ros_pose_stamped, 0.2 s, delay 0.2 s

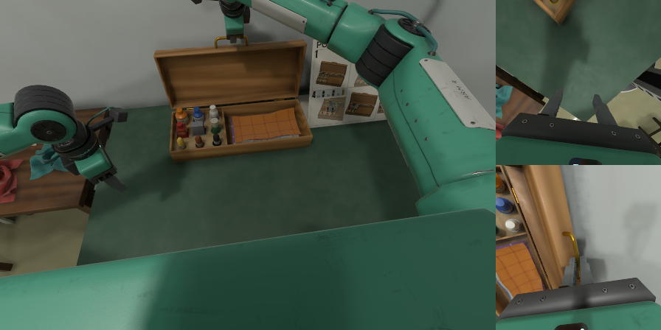R 819 -58 1062, 51 0 -86, 86 0 51, 8. L 412 276 960, -1 0 -100, -86 -51 1, 59. Base. Head -8 58. Camera 125 -8 1415, 52 -7 -85, -14 -99 0
right_pose: {position: {x: 0.8186, y: -0.0583, z: 1.0620}, orientation: {x: 0.684, y: 0.681, z: 0.185, w: 0.186}}
right_gripper: {position: 0.0077}
left_pose: {position: {x: 0.4122, y: 0.2756, z: 0.9603}, orientation: {x: 0.869, y: -0.495, z: -0.004, w: 0.001}}
left_gripper: {position: 0.0589}
base: {forward: 0.0000, left: 0.0000, turn_left: 0.000}
head: {pan: -0.139, tilt: 1.011}

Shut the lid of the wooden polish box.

right_pose: {position: {x: 0.7935, y: -0.0577, z: 1.0669}, orientation: {x: 0.680, y: 0.677, z: 0.197, w: 0.203}}
right_gripper: {position: 0.0000}
left_pose: {position: {x: 0.4119, y: 0.2757, z: 0.9604}, orientation: {x: 0.869, y: -0.495, z: -0.004, w: 0.001}}
base: {forward: 0.0000, left: 0.0001, turn_left: 0.000}
head: {pan: -0.141, tilt: 1.011}
